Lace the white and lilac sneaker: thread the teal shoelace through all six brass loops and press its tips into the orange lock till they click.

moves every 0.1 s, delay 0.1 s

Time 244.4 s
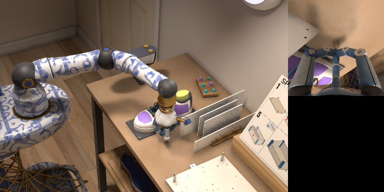C540 R528818566500600500419500442000t500493634i506504633m494504634e469762622

R500497500
hold
hold
hold
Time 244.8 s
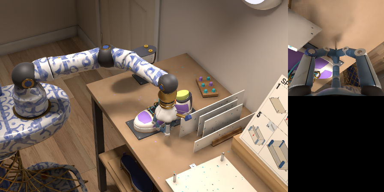C540 R528814566500600500418500442000t500493634i506504633m494504634e468760621

hold
hold
R498487503501498504500t500509494i489493491m510494491
R496474506502496507500t500508495i491494493m509495493
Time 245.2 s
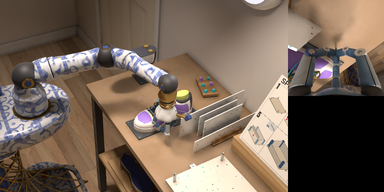C540 R528814566500600500418500442000t500493634i506504633m494504634e468760621

R494463509503495510500t500507496i492495494m508495494e498475483
R492458513504494512500t500506495i493495494m507496494e496467478
R489459517504493514500t500506496i493495495m506496495e494466478
R486463522505493514500e493471482
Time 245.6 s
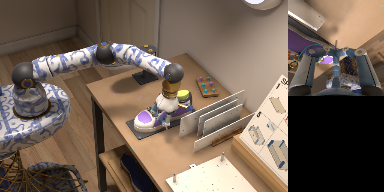C540 R525801570487599503423492436000t500493634i506504634m494504634e468750615

R483471528505493514500t500505496i494496495e493478491
R482479531505493513500e494483498
R483485529505494511500i494496496m505496496e494485501
R485490523505496509500e494485499
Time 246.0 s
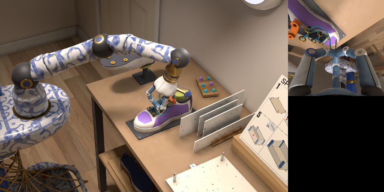C540 R517788580468594506433482428000t500493634i506504634m494504634e465740611

R491495514503497506500e496490498
Ri495496496m505497496
hold
Rt500505497
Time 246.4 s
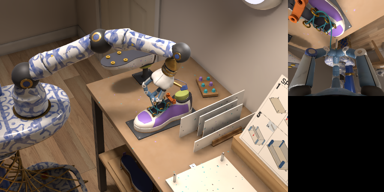C540 R513785587459591508438479424000t500493634i506504634m494504634e463735611

hold
hold
B505500500
B515499500
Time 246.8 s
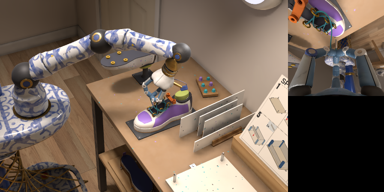C540 R513785587459591508438479424000t500493634i506504634m494504634e463736611

R501500501 B524498500
B531498500
B534498500
B534497500
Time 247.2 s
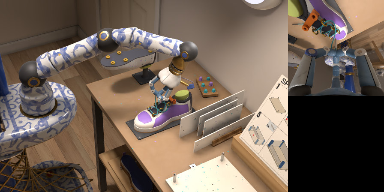C540 R521785590459591508438479424000t500493634i506504634m494504634e472735614

B530497500
B523498500
B514499500
hold
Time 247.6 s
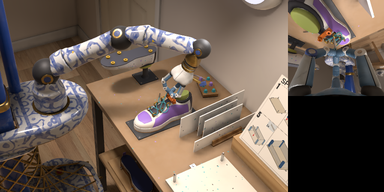C540 R533785594459591508438479424000t500493634i506504634m494504634e483735619

hold
hold
hold
hold
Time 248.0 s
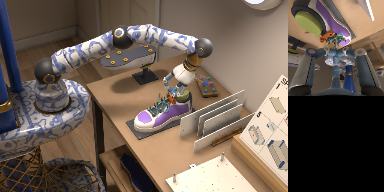C540 R534785595459591508438479424000t500493634i506504634m494504634e484735619

hold
hold
hold
R501501503
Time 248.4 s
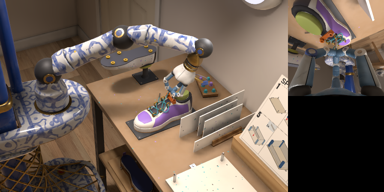C540 R534785595459591508438479424000t500493634i506504634m494504634e484735619

R503502507
R505504509
R505505508e501501498
R503506506e501499498
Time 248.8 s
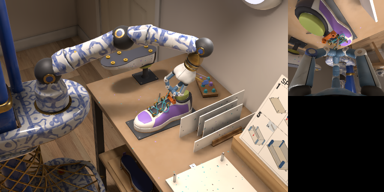C540 R535786597459591508438479424000t500493634i506504634m494504634e485736619

R502504504e500499499
R501503502e500500499
Re500499499
R500500500
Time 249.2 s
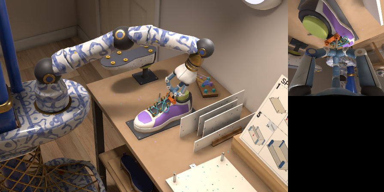C540 R536788599459591508438479424000t500493634i506504634m494504634e485736619

hold
hold
hold
hold
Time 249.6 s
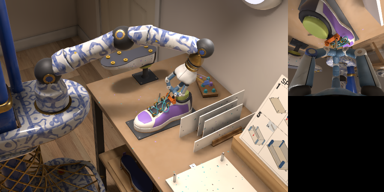C540 R536788599459591508438479424000t500493634i506504634m494504634e485736619

hold
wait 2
R499501499
R498503500
R496504500
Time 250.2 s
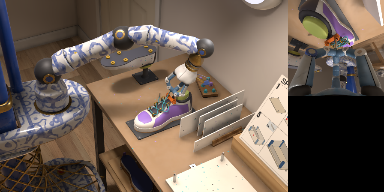C540 R536788599459591508438479424000t500493634i506504634m494504634e485736619

R496505501500500499500
R496505501499500496500
R498504501498500490500
R499504500497500484500
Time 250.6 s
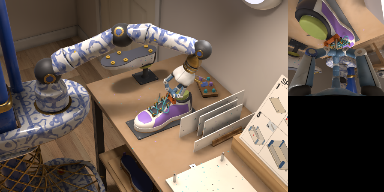C540 R535790599461592508438480424000t500493634i506504634m494504634e483734623

R500504500496500482500
R500504500495500483500
R501503500497500489500
hold
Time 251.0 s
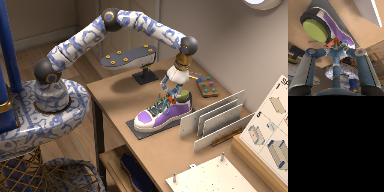C540 R535792599483599504434492425000t500493633i506505633m494505634e473722633

hold
hold
hold
hold
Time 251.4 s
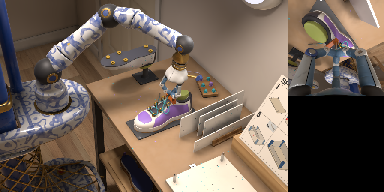C540 R535791598488599503434494425000t500493633i506505633m494505634e471720634

hold
hold
hold
hold
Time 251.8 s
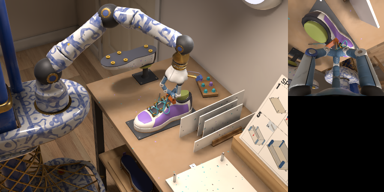C540 R535791598488599503434494425000t500493633i506505633m494505634e471720634

hold
hold
hold
hold
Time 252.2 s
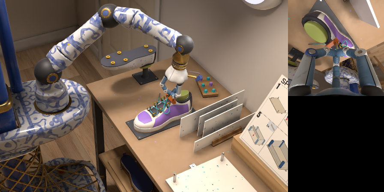C540 R535792599487599503434494425000t500493634i506505633m494505634e471720634

hold
hold
hold
hold
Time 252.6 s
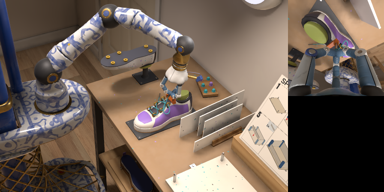C540 R535792599487599503434494425000t500493634i506505633m494504634e472721634

hold
Rt500504497
Rt500501497i499498497m501498497
Rt500496498i504501498m497501498
Rt500493499i506502499m494503499
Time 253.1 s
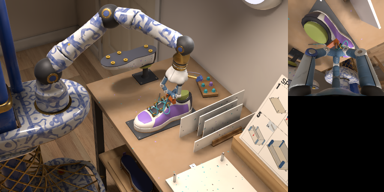C540 R535792599487599503434494425000t500493634i506505633m494504634e472721634

Rt500493500i507503500m494503500
Rt500496501i504502501
Rt500499500
hold
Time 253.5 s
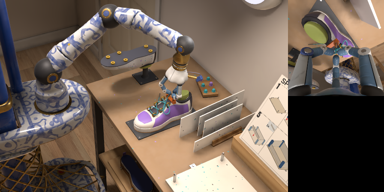C540 R535792599487599503434494425012t500486633i512507632m488507632e472721634

R501500500499500499500
R502502499499500496500
R503504499499500493500
R503505499498500492500
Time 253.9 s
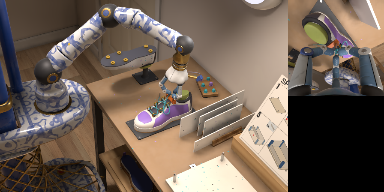C540 R536793599489599502434495425012t500486633i512507633m488507633e471720635

R503506499498500493500
R502506500498500495500
R501505499
R500503500
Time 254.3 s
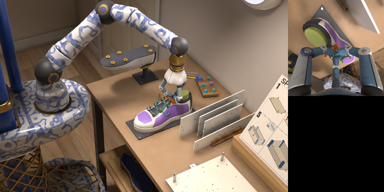C540 R537795598499600500433500425012t500486633i512507633m488507633e468718637

hold
R500500500
Rt500504500i497498500m503498500
Rt500505500i496498500m504497500
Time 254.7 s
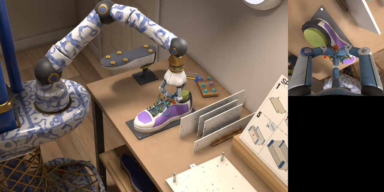C540 R537796598500600500433500425012t500486633i512507633m488507633e468718638

Rt500505500i496497500m504497500
Rt500505500i496497500m505497500
Rt500499500i500500499m505497500
Ri501500499m505497499
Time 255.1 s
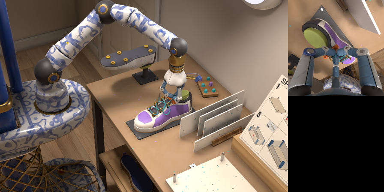C540 R537796598500600500433500425005t500490633i509506633m491505633e468718637

Rm506497499
Rm506497498
Rm504498499
Rt500505497i494497497m506497495
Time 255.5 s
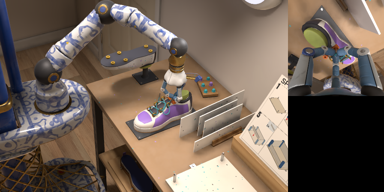C540 R537796598500600500433500425004t500488633i510506633m494503634e468718637

Rt500509494i489494492m510494490
Rt500508495i491495494m509495492
Rt500508495i491495493m510494491
Rt500509494i490494492m512493490
